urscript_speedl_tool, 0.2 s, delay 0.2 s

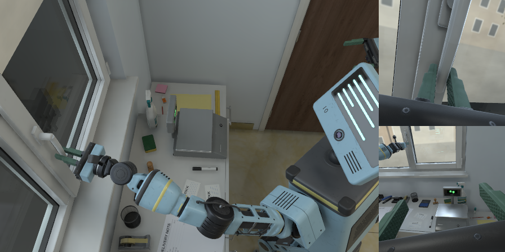R 646 872 930, -99 7 -8, -9 -16 98, 110. L -403 846 471, -96 -9 28, 28 0 96, 17. Camera 2316, 0 83 56, 100 0 0

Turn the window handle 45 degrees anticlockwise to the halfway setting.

speedl(in_tool([0.011, -0.025, 0.007, 0.00, -0.01, -0.02]), a=5) # right
rq_move(0) # right
speedl(in_tool([0.011, 0.070, 0.010, 0.00, 0.10, -0.48]), a=5) # left
rq_move(255) # left
